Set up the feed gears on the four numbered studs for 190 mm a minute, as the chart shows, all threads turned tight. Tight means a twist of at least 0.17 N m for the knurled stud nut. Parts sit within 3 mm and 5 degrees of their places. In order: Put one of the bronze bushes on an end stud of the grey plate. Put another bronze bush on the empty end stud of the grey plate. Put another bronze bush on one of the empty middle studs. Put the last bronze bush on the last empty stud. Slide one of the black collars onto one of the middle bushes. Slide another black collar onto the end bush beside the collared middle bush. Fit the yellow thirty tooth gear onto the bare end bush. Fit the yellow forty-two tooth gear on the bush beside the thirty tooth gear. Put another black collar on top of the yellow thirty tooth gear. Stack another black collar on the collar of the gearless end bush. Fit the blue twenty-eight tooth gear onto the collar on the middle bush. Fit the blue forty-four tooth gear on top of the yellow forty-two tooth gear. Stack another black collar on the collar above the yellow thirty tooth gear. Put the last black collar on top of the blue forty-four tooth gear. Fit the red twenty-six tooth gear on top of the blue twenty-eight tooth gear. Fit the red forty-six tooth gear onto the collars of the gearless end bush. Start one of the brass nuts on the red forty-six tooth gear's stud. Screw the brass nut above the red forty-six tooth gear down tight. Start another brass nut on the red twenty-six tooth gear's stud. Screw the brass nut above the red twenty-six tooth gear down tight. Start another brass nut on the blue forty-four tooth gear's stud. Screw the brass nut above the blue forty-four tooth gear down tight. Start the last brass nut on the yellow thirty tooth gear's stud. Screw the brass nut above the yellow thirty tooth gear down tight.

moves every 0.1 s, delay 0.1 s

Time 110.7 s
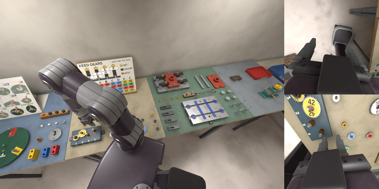C554 R419681321500600500485500599029e441559308 L380649196501600500531500595094e423537194 E428554

B503542459
B504553450
B505560445
B505561443
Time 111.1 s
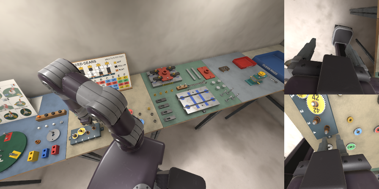C554 R418681320500600499485501599029e441559305 L379649195501600500531500595094e420537191 E428554

B505557446
B504549453
B503537464
B501523478
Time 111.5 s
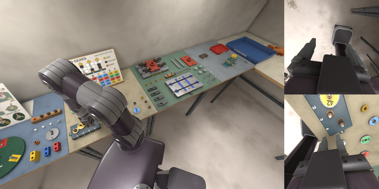C554 R419681322500600500485500599029e441560309 L379650197501600501531499595094e422537195 E428554

hold
hold
hold
R501500500
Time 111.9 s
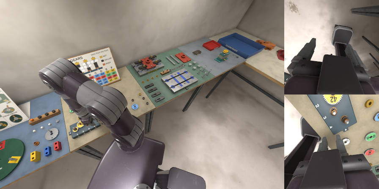C554 R419681322500600500485500599029e442560310 L380649197501600500531499595094e424537196 E428554

hold
hold
hold
hold
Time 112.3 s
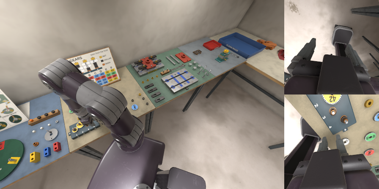C554 R419682321500600500485500599029e441560309 L379649196501600500531500595094e423537195 E428554

hold
R507492507
R515485515
R527486526
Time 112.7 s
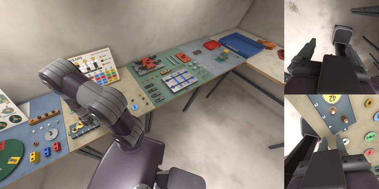C554 R420680322500600500485500599029e442559309 L380649196501600500531500595094e423537195 E428554

R537492536500500500503
R542498540
R543501540
R544504539
